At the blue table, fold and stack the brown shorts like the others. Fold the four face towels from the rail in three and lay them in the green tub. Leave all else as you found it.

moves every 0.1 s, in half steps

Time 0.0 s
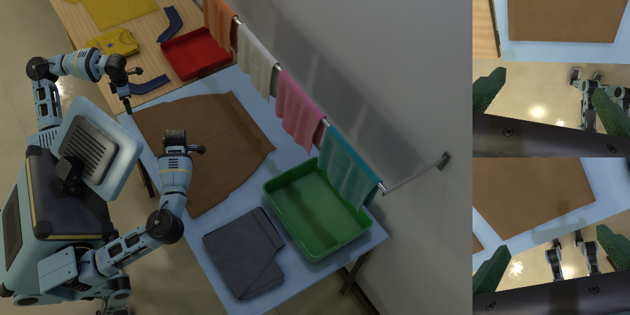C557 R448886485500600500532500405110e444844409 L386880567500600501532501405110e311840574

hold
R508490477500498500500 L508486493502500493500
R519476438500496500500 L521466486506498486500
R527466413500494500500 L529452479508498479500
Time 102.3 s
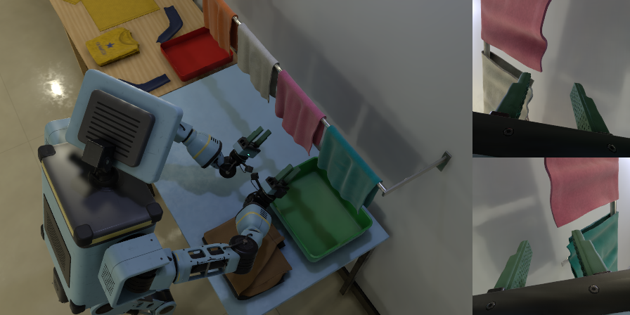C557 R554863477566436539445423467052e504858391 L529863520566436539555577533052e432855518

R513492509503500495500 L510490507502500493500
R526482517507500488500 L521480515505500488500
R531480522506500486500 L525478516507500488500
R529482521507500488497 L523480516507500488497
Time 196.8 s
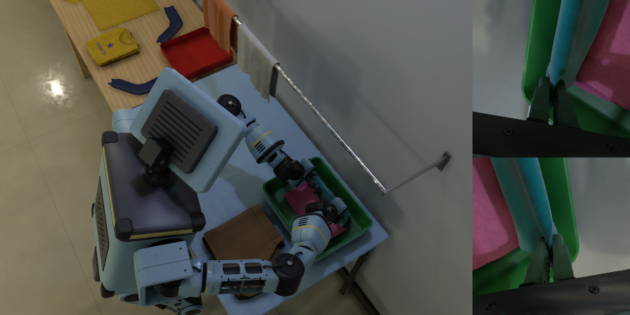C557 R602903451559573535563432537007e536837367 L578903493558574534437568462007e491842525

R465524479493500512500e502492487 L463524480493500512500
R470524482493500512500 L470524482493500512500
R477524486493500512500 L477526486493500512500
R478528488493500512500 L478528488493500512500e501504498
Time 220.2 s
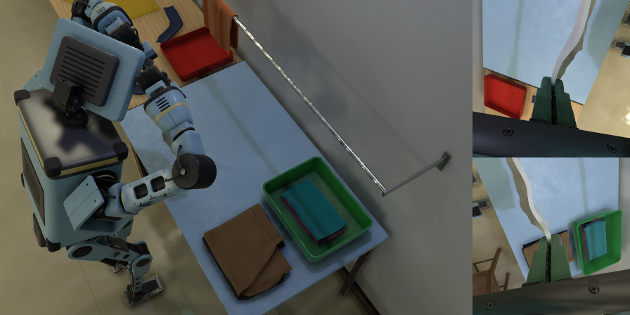C557 R453810494527595516582469548003e472777419 L426810541527595516418531452003e369781592

hold
hold
R517508508501500498500 L515508508501500498500
R532516518503500495500 L532514518505500494500
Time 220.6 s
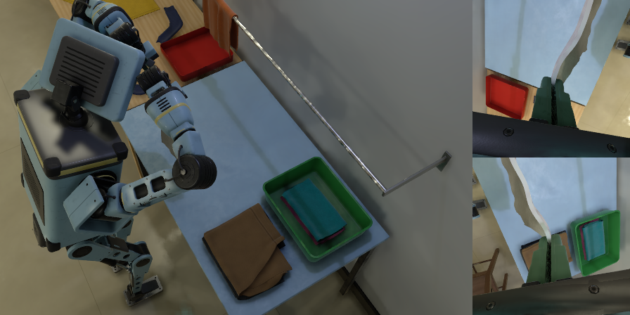C557 R455811496528595516581467548003e472778419 L428811542528594517419533452003e369781592

R540518524504500493500 L540518524504500493500
R540516524506500492500 L540518524504500493500
R538516522506500492500 L538516522504500493500
R537514520504500493500 L537516520504500491500
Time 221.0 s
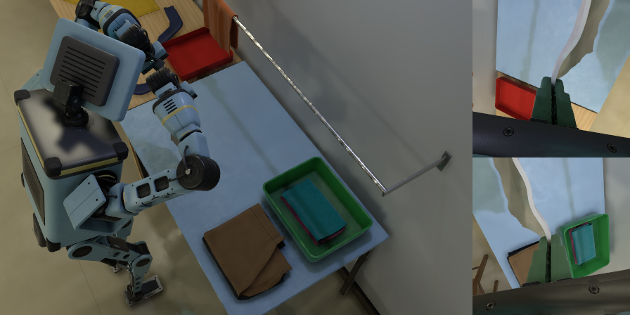C557 R463814500533592520580462547003e474781420 L436814546532593520420538453003e371785593

R537516520504500493500 L537516520505500490500e499506504
R538516522506500492500 L538516522506500492500e503508503
R538516522506500492500 L538514522504500493500e509512502
R540516522504500491500 L538516522504500491500
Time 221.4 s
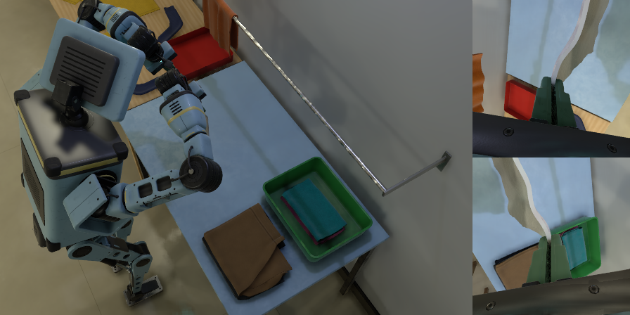C557 R472818506539589523577455545003e476784421 L445818552539589523423545454003e373787594

R538516522504500491500 L538516522505500490500
R538516522506500492500 L538518522506500492500
R537516520506500492500 L538516522506500492500
R535514519504500493500e504508505 L535514521504500491500
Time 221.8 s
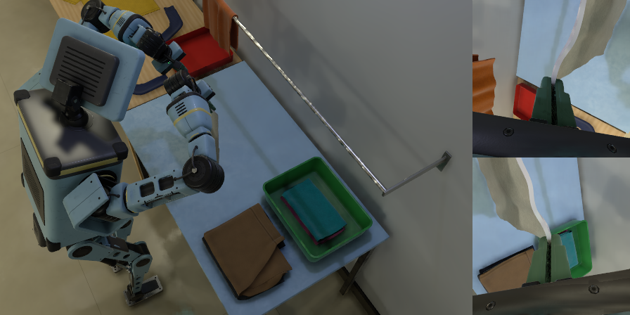C557 R480822510544586526574449544003e477788423 L454822557544586526426551456003e375790595

R520508513503500495500e500500500 L520508513502500493500
R506502505
R500500500501500498500 L498500501
R499496498
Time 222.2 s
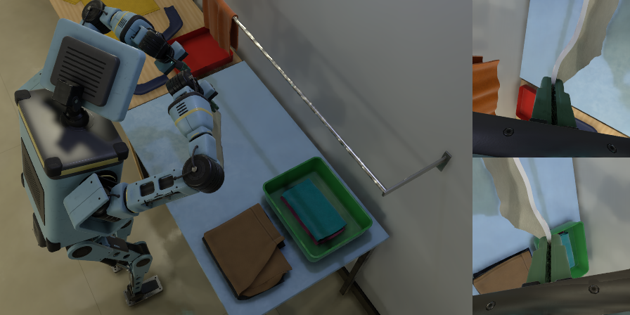C557 R482822512545585527573447543003e477788423 L455822558546585527427553457003e375792595

hold
hold
hold
R501500502 L502500499
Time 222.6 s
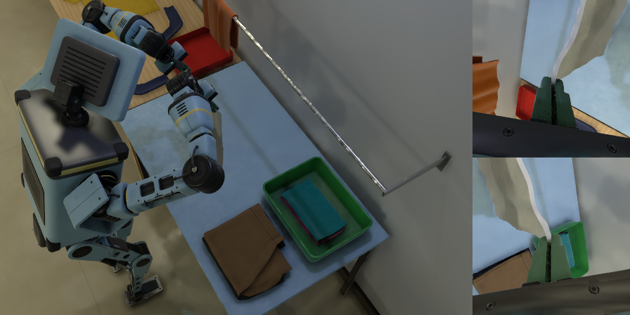C557 R482823512545585527573447543003e477788423 L455823558545585527427553457003e375792595

hold
R502500501
L501500502
hold
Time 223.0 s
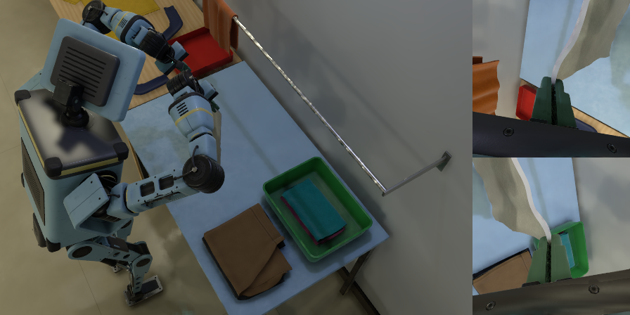C557 R483823512545585527573447543003e477788423 L455823558545585527427553457003e375792595

hold
hold
hold
hold
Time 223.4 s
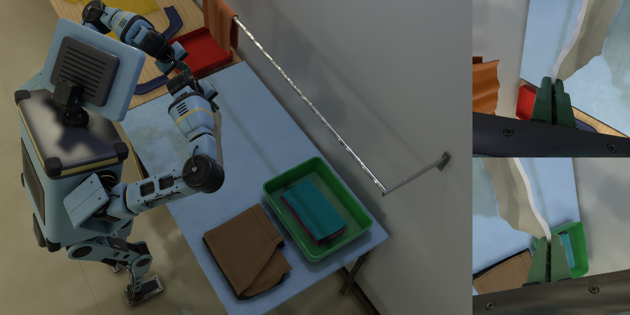C557 R483823512545585527573447543003e477788423 L455823558545585527427553457003e375792595

hold
hold
hold
hold
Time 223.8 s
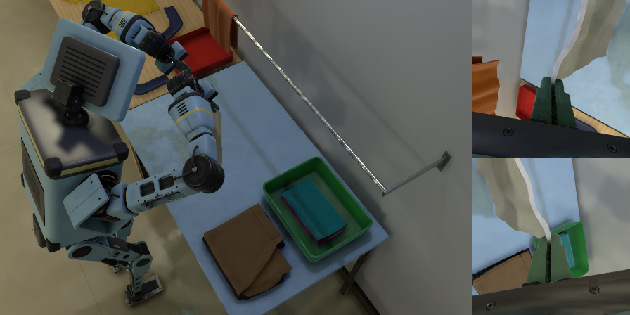C557 R483823512545585527573447543003e477788423 L455823558545585527427553457003e375792595

hold
hold
hold
hold
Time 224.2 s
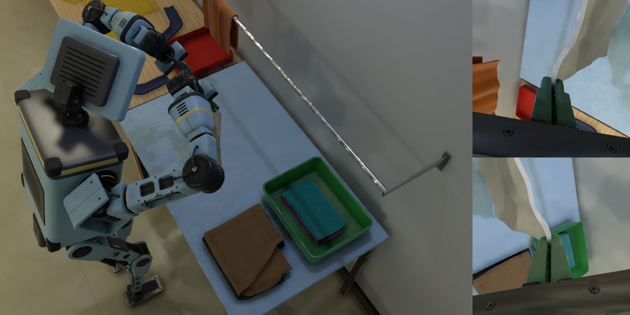C557 R483823512545585527573447543003e477788423 L455823558545585527427553457003e375792595

hold
hold
hold
hold
